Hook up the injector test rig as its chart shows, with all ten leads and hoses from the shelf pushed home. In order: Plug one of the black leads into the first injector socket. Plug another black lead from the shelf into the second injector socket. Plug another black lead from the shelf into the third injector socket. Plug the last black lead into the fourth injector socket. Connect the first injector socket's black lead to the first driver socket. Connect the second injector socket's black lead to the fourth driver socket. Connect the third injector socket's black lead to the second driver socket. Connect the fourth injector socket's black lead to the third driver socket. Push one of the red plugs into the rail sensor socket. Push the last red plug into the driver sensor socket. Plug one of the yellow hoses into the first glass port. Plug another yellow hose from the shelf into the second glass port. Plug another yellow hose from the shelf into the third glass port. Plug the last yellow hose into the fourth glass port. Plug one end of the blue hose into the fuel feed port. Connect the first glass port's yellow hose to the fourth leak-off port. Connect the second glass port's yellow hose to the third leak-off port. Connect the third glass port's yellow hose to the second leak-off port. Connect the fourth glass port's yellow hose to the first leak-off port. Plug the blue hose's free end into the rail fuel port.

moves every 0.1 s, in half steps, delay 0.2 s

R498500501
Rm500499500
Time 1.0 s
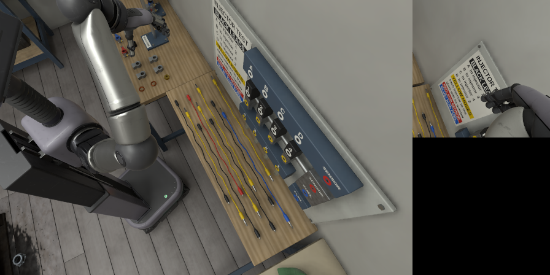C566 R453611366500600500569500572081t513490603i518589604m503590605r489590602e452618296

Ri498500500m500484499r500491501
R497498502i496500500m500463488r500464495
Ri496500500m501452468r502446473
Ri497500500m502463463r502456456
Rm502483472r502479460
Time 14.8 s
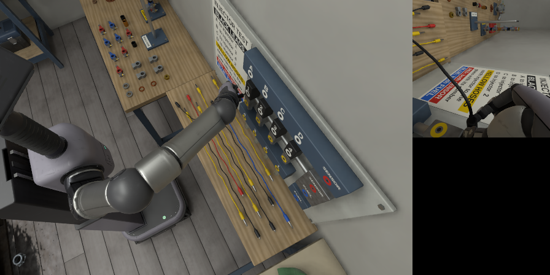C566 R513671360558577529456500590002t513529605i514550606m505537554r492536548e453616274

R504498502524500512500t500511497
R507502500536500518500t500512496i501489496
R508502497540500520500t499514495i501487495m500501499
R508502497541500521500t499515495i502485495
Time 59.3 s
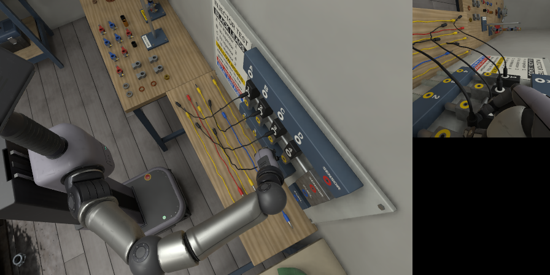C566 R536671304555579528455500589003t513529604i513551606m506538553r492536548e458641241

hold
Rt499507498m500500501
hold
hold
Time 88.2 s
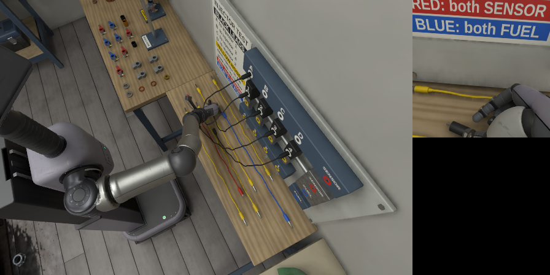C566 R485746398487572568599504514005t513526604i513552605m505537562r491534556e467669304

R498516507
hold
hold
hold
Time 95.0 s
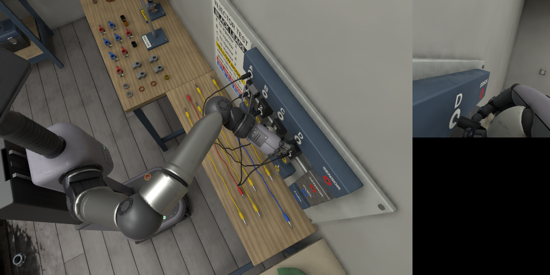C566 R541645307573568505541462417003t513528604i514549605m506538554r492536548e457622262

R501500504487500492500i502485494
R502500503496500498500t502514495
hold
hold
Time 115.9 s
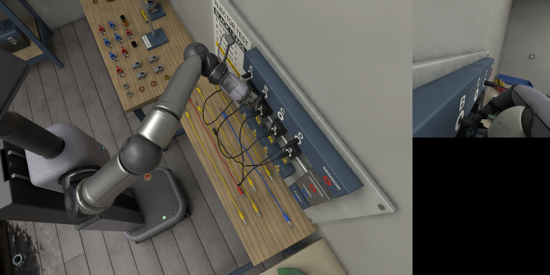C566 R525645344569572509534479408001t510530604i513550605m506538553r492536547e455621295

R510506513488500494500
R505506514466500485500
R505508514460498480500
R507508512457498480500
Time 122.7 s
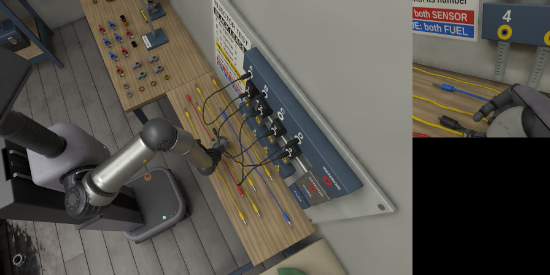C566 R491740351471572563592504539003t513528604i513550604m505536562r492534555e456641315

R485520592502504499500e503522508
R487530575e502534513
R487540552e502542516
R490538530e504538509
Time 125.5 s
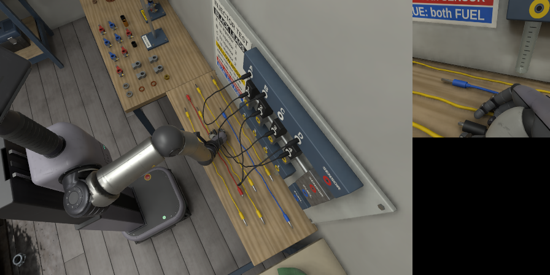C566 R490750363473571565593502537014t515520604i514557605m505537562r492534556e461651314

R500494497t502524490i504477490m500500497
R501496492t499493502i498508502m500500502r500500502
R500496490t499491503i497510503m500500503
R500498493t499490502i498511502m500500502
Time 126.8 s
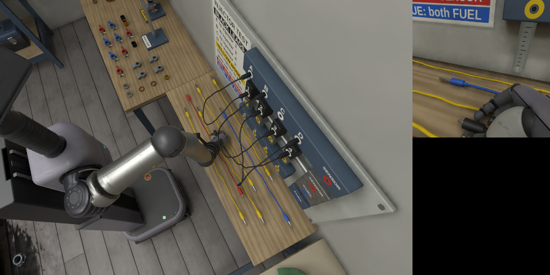C566 R490750361472571564593503537011t512523605i512556606m505536562r492534556e461650313

hold
hold
Rt499503499
Rt499506499i500496500
hold
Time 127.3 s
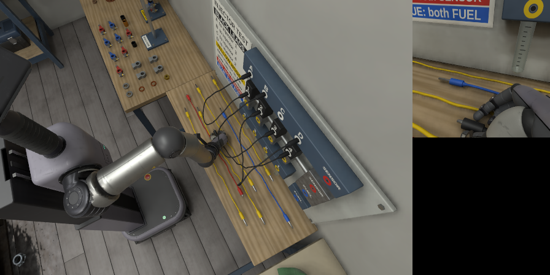C566 R491750362473571565593502537010t514523605i513555605m505536562r492534556e461651313

hold
Rt499504500i499495500
hold
Rt499498500i500494500
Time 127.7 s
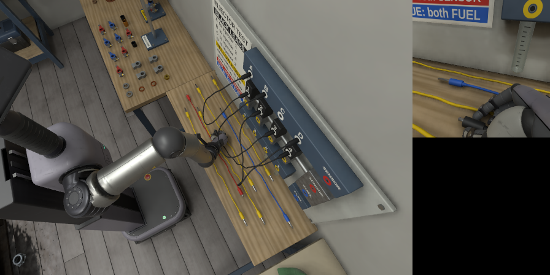C566 R491750361473571565593502537004t514528604i514554606m505536562r492534556e461651313

Rt500504499i500494498
Rt500510497i501488496m500500498r500500498
Rt501516494i502483493m500500497
Rt501516494i502483493r500500497
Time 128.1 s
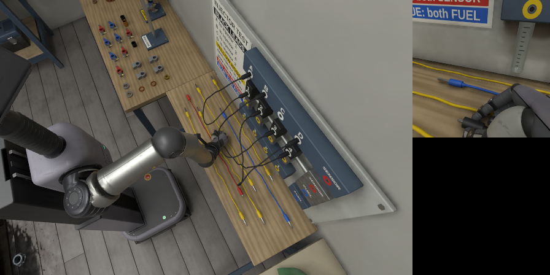C566 R491750361473571565593502537003t513529604i514552606m505536562r492534556e461651313

R493502500m500500497
R493488500m500500497r500500498
R477468503500506500500r500500498
R459446506504514495500t501514495i503485495m500500497r500500498
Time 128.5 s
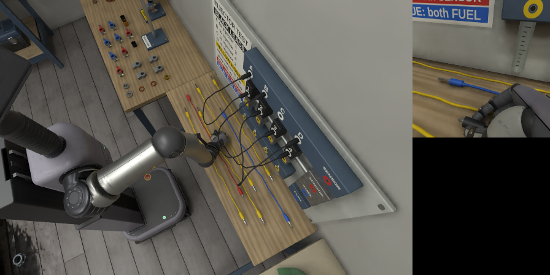C566 R491750361473571565593502537001t513530604i513551605m505537558r492534553e461651313

R433432508507526490500t501509497i502489497r500500498
R413424511511534484500t500506498i501492498m500500498r500500498e455434524
R401424512512538483500t500508498i500491497m500501498r500500498e461440515
R398422512512540483500t501510497i501489496r500501498e473452501
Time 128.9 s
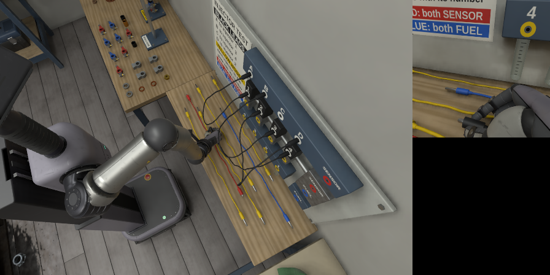C566 R484741363482570569596498527001t513530604i514551606m506537555r492534550e457643315

R399418509511542484500t502512496i502488496m500501498e470456503
R402412507509542486500t502514495i502487495r500501499e476460498
R407402503508542487500t502515495i503485495r500501499e472458496
R413394498504542489500t502516494i503484494e467450493
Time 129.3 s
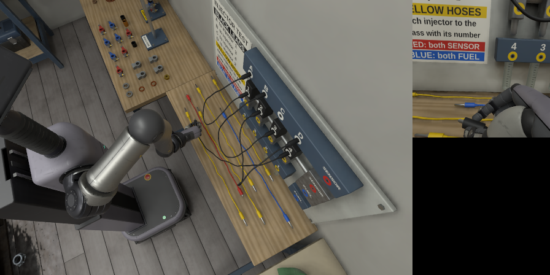C566 R467727365506566575599487503002t513530604i513551605m506538553r492535548e451633317

R422388494501540492500
R430382490501538494500
R440378488498536497500
R448374484497536500500e454426449
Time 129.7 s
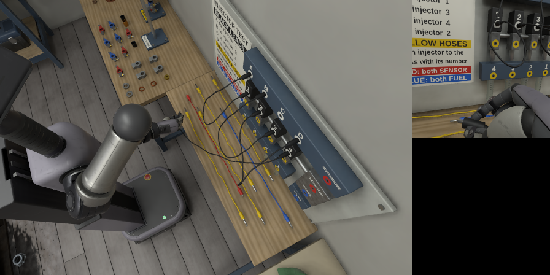C566 R453709364529563572596481478002t513530604i515551606m506538553r492536547e445624316

R460372480496534501500e458428434
R472370476495532504500
R490370470495532504500
R505372464495530504500
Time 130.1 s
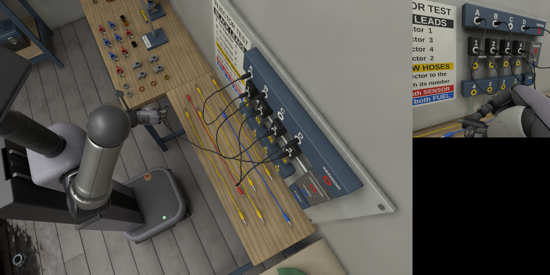C566 R445687361544564563589480459001t512530604i515551606m506538553r492536547e437612308

R523376457495528504500
R537380452494524505500
R551388448494522505500t504515495
R564396446494520505500
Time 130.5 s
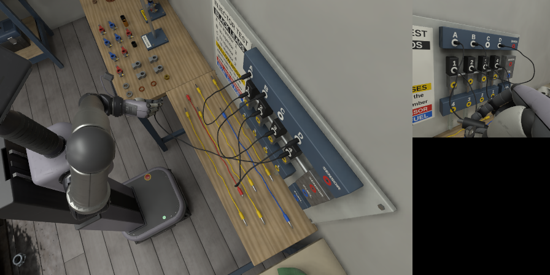C566 R446665354552567552581480445001t512530604i515551606m506538553r492536547e435604291

R573404444495518504500i501485494
R582410443495516504500t503510497i500490497
R586416442495514504500t502507498i499493498
R592420443496514505500m500500501
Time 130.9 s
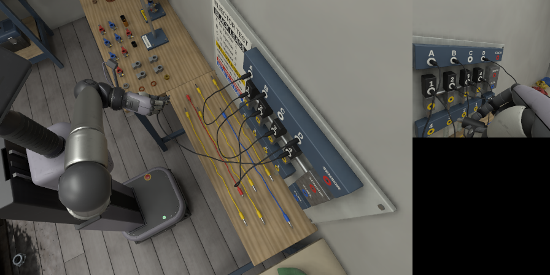C566 R458647344555571544575481437002t514530604i514551606m506538553r492536547e436603273

R598428443496514505500t501509497i501490497
R603438444496516505500t500507497i501492497
R609452445496518505500t500509497i502490497
R616468447498520504500t500511496i502489496
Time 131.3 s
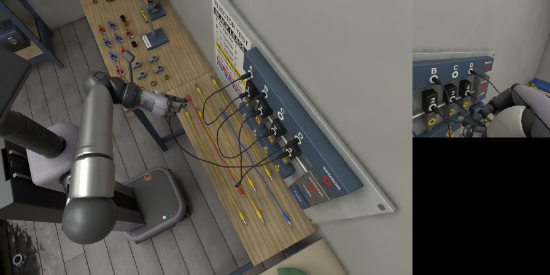C566 R474634333556574538570482431002t515530604i513552606m506538553r492536547e439607260

R620492456500522503500t500512496i502487496m500500499
R622518465501524502500t500514495i502486495e538526507
R619542475503524500500t501515494i503484494e543528517
R615560483503526500500t501516494e547530525
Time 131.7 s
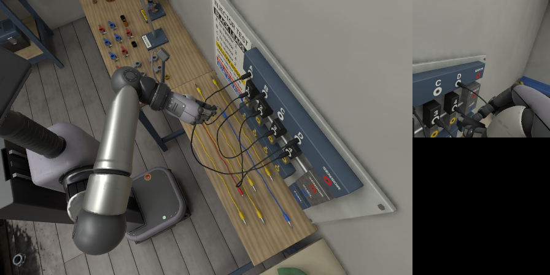C566 R495629324557576530562483423002t515530604i513551606m506538553r492536547e442611256

R608566491504524499500
R604566499504522499500
R588550503502516499500
R566532508502510499500
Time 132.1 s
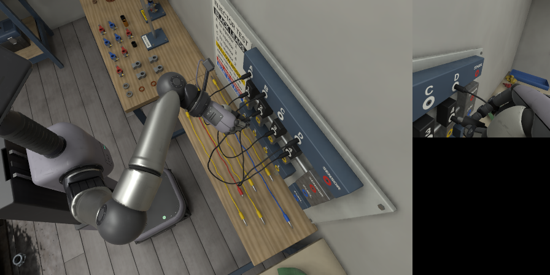C566 R515639321561576523550486415001t514530604i515551606m506538553r492536547e450615260

R539514508
Rt500512496i500487495
Rt500507498i500492497
R497498502t500506498m500500501
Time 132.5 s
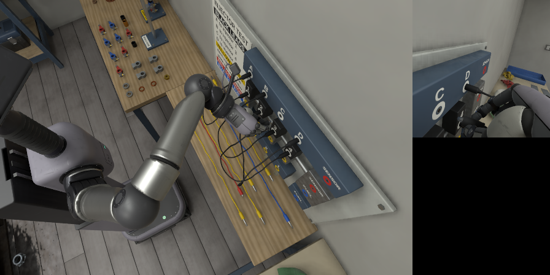C566 R527645321562576520545487412001t514530604i515551606m506538553r492536547e455619266

Rt500507498i501493498
hold
Rr500500501
hold
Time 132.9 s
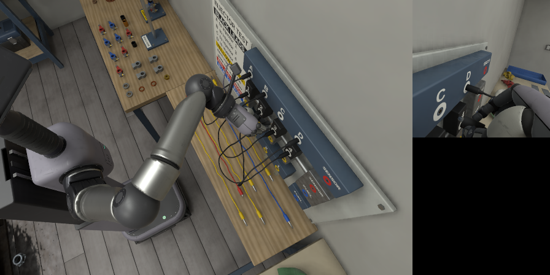C566 R527645321562576520545487412002t514529604i513551605m506538553r492536547e455619267

hold
R497498502
hold
hold
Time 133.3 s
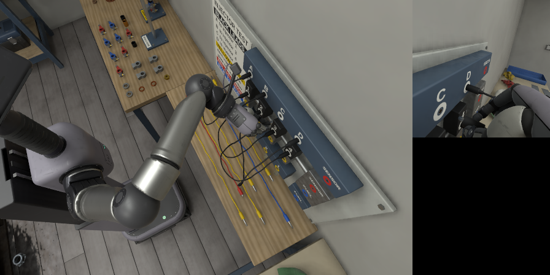C566 R527645322562576520545487412002t514530604i513552606m506538553r492536548e455619267

R497498502
hold
R498498504t499507498m500500501e498508504
R505498506
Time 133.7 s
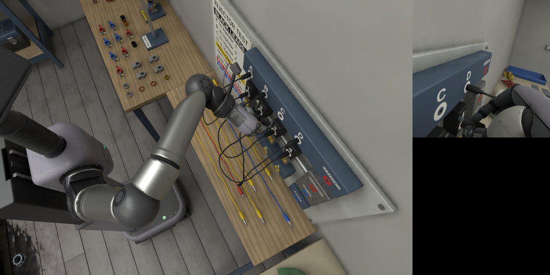C566 R527645322562576520545487412002t514530604i513552606m506538553r492536548e455619267

R514498512500498500500
R523498517
R527498519
R523498517499498498500
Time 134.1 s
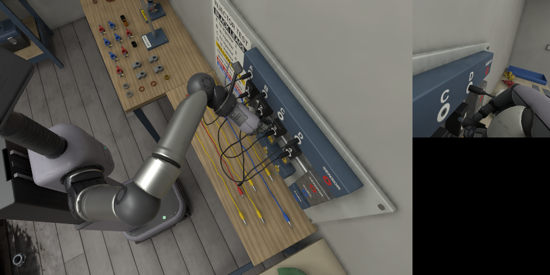C566 R528645323562576520545487412002t513530604i513552606m506538554r492536548e455620268

R517498512
R509498508
R505498506496500498500
R502500506485500494500
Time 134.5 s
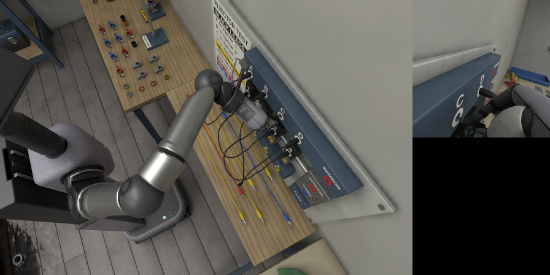C566 R533645325562576521546486412002t513530604i513552606m506538554r492536548e456621272

R500500507472500486500
R499502508463500481500
R497502510459500479500
R497502510459500479500t501508497i502490497
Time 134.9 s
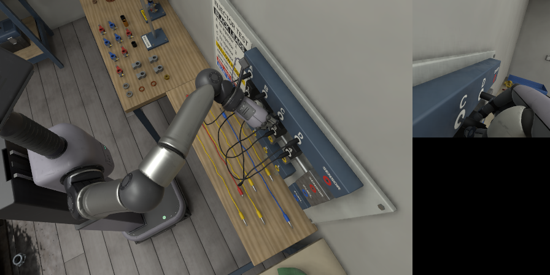C566 R534645326566574513545475414002t512530604i513552606m506538554r492536548e457621275

R499502508461500482500t501510497i502488496m500500499r500500499
R499500506473500488500t501511496i502487495
Rt501513496i502485495
R500500503t502514495i503484494
